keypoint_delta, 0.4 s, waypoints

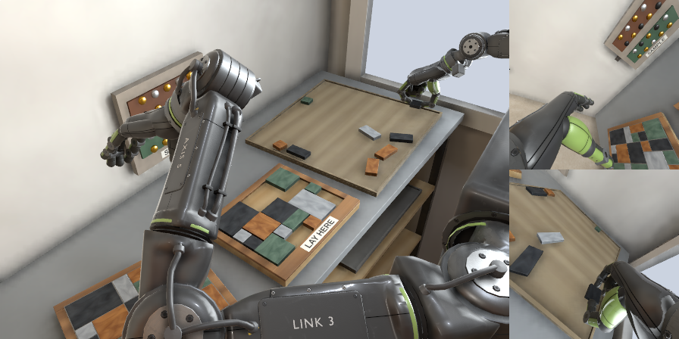R 422 665 1088, -4 100 1, -87 -4 49, 13, tips 17 26 107, 17 65 108, 7 43 69, -10 40 61, -20 39 55. L -186 425 531, -29 94 -15, 79 15 -59, 96, tips 15 12 123, 21 -106 124, 4 -106 125, -13 -107 122, -28 -104 102. Base. Camera 701, -3 63 78, 100 5 0

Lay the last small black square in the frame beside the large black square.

R429486443491500505514502493t501507497i501493497m500500495r500500497l500501497 L500500500500500499500500499 B500500500
